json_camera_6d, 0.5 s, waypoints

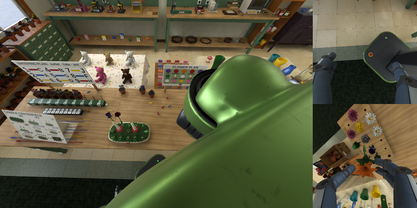R 533 -10 746, 18 52 83, -86 -32 39, 45, tips 0 -31 145, 12 30 147, -12 31 147. L -254 712 856, 5 9 100, 98 16 -6, 126, tips 0 75 145, 12 -74 147, -12 -74 147. Base. Head -42 57. Camera 1810, 1 -53 -85
{"right": {"position": [0.533, -0.010, 0.746], "rotation": [-0.477, 0.788, -0.390, -0.859, -0.325, 0.395], "gripper": 0.045, "thumb": [0.000, -0.031, 0.145], "index": [0.012, 0.030, 0.147], "middle": [-0.012, 0.031, 0.147]}, "left": {"position": [-0.254, 0.712, 0.856], "rotation": [0.169, -0.983, 0.076, 0.984, 0.164, -0.064], "gripper": 0.126, "thumb": [0.000, 0.075, 0.145], "index": [0.012, -0.074, 0.147], "middle": [-0.012, -0.074, 0.147]}, "base": [0.000, 0.000, 0.000], "head": [-0.729, 1.000]}

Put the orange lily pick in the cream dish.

{"right": {"position": [0.372, -0.002, 0.733], "rotation": [-0.109, 0.867, -0.487, -0.984, -0.025, 0.175], "gripper": 0.030, "thumb": [0.000, -0.023, 0.143], "index": [0.012, 0.023, 0.146], "middle": [-0.012, 0.023, 0.146]}, "left": {"position": [-0.254, 0.712, 0.856], "rotation": [0.169, -0.983, 0.075, 0.984, 0.164, -0.064], "gripper": 0.126, "thumb": [0.000, 0.075, 0.145], "index": [0.012, -0.074, 0.147], "middle": [-0.012, -0.074, 0.147]}, "base": [0.000, 0.000, 0.000], "head": [-0.728, 1.000]}
